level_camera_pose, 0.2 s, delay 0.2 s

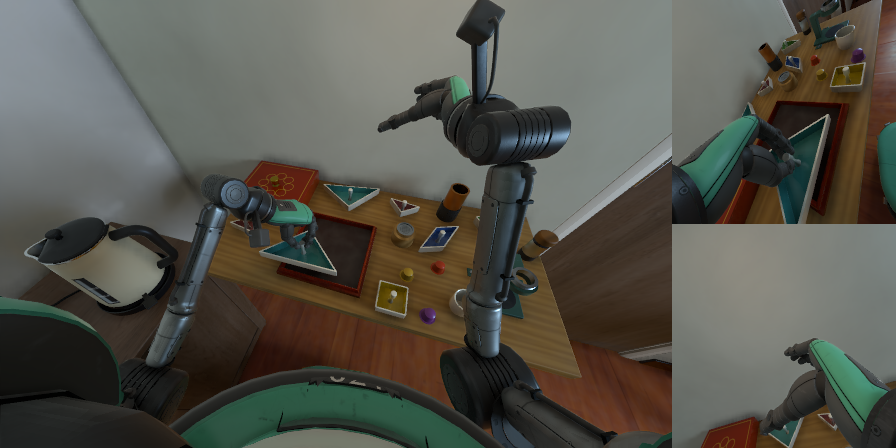R 120 178 413, -59 48 65, 66 -18 73, 96, tips 15 -12 123, 21 106 124, 4 106 125, -13 107 122, -28 104 102. L -84 441 307, 0 100 -3, -86 -2 -50, 5, tips 15 -36 124, 24 -55 126, 6 -56 125, -10 -43 56, -22 -42 51. Base. Head 8 48. Camera 543, 0 77 64, 100 1 0
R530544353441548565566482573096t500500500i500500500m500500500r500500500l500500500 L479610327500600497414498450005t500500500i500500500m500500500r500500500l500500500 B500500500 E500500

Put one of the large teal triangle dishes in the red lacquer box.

L491612325500600496413498451000t502486495i498508497m500505498l500500501
